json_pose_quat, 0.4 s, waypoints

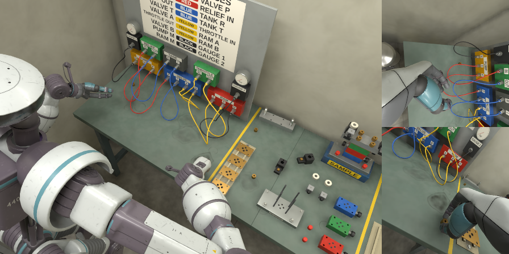R 497 -343 825, 5 0 -100, 100 0 5, 3, tips 22 41 153, 24 75 154, 9 55 82. L 544 224 999, 68 -67 -30, -18 -55 82, 30, tips 22 -33 153, 34 -83 155, 9 -83 154. Base. Camera -65 -650 2067, 50 32 -80, 56 -83 2
{"right": {"position": [0.497, -0.343, 0.825], "rotation": [0.017, 0.707, 0.707, 0.015], "gripper": 0.003, "thumb": [0.022, 0.041, 0.153], "index": [0.024, 0.075, 0.154], "middle": [0.009, 0.055, 0.082]}, "left": {"position": [0.544, 0.224, 0.999], "rotation": [0.465, 0.800, 0.099, 0.367], "gripper": 0.030, "thumb": [0.022, -0.033, 0.153], "index": [0.034, -0.083, 0.155], "middle": [0.009, -0.083, 0.154]}, "base": [0.000, 0.000, 0.000]}

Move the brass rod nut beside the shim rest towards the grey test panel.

{"right": {"position": [0.511, -0.327, 0.861], "gripper": 0.000, "thumb": [0.023, 0.054, 0.149], "index": [0.026, 0.064, 0.151], "middle": [0.009, 0.056, 0.079]}, "left": {"position": [0.544, 0.224, 1.000], "thumb": [0.021, -0.033, 0.153], "index": [0.034, -0.084, 0.155], "middle": [0.009, -0.083, 0.155]}}
